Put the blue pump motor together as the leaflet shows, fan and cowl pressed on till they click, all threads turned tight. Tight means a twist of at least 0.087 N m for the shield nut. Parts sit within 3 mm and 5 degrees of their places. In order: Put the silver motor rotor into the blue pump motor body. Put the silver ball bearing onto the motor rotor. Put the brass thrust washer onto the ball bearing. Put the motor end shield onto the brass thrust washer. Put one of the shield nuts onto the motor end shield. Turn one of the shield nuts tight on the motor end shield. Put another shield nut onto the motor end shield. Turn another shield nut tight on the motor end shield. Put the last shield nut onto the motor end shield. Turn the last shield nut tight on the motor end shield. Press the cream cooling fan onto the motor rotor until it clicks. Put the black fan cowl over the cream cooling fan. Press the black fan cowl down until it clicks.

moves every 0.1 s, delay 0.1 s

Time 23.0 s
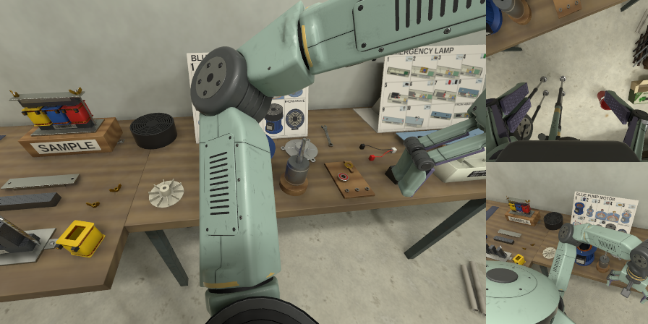C543 R571550294500600500598500478120e498532327

hold
R500497500
R500490500e500491500
R500482500e500482500
R500476500e500476500
R500476500e500477500
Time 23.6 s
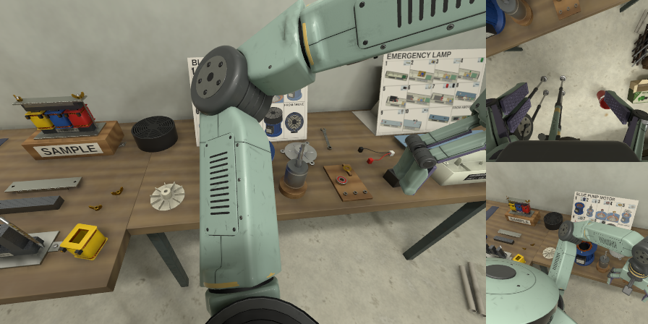C543 R571549294500600500598500478120e499533327

R500479500e500478500
R500486500e499484501
hold
hold
hold
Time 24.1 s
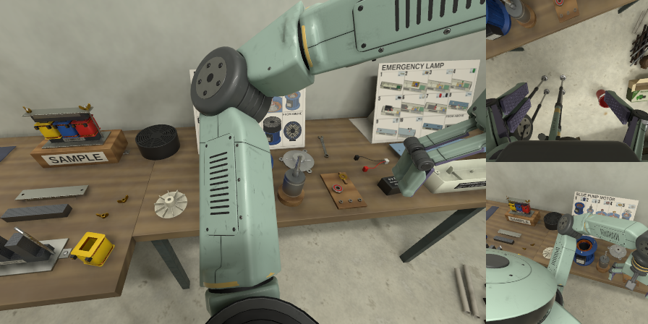C543 R571550294500600500598500478120e498532327

hold
hold
R494502511e490503501
R487505524500500500460e478505500
R479509538500500500460e465508499
R475511547500500500460e460509496
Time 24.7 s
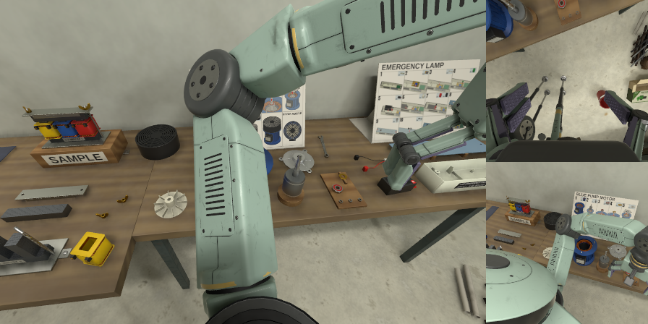C543 R568551299500600500598500478119e494533327

R472512552500500500460e459511495
R472513553500500500460e463511494
R472514553501500500460e467511493
R472515552501500500460e471509492
R472516552501500500467e473502488
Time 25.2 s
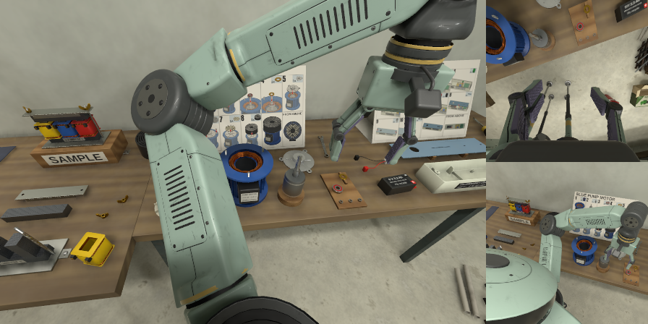C543 R554558325500600499598499478078e474540325

R473517551e476497486
R475520548e480499488
R478523542e486507495
R487522525
R495519510
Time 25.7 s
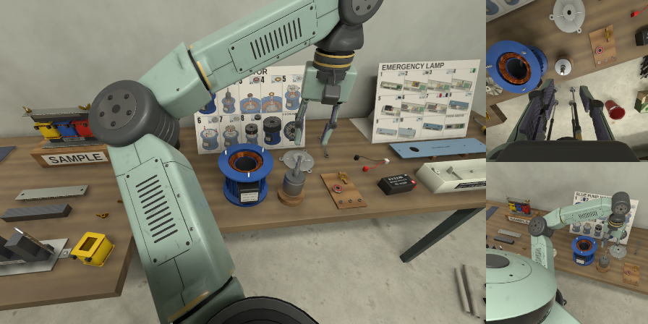C543 R540567350501600499598499478045e463542320

R500511502
hold
hold
hold
hold
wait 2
